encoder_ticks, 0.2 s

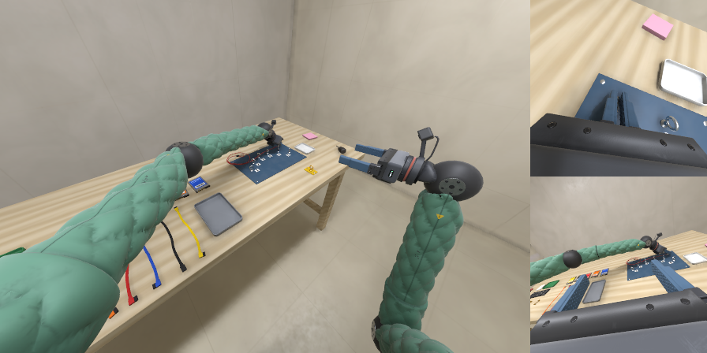R joints 17 14 19 144 -108 83 -6, 583 -242 309, 66 74 -8, 73 -67 -12, 110. L joints 81 6 -94 40 -88 33 -6, 1160 -76 26, 58 -45 -68, -61 -79 0, 7. Torso joints 605. Camera 149 -1 575, 78 1 -63, 1 -100 0
2239,2206,2264,3685,816,2989,1980,110,2968,2121,981,2507,1045,2418,1977,7,605

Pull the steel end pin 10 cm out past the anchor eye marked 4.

2239,2206,2263,3685,815,2989,1980,110,2964,2098,975,2474,1030,2384,2007,0,605
